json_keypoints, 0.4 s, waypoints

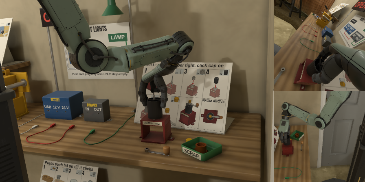R 517 -67 152, 0 0 -100, 2 100 0, 61, tips 20 16 149, 31 96 150, 8 97 150, -13 48 79. Camera -367 -731 494, 74 63 -25, 63 -77 -8
{"arm": {"points": [516.7, -67.3, 272.3, 516.0, -107.8, 152.3, 517.7, -26.4, 152.4], "thumb": [19.6, 15.9, 148.7], "index": [30.6, 96.2, 150.0], "middle": [8.3, 96.5, 150.1], "ring": [-13.4, 48.5, 79.2]}}

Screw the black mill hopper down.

{"arm": {"points": [516.7, -67.3, 272.3, 515.6, -104.4, 152.3, 517.3, -30.0, 152.3], "thumb": [19.6, 20.9, 148.7], "index": [30.5, 91.2, 150.0], "middle": [8.2, 92.1, 150.1], "ring": [-13.5, 48.5, 79.3]}}
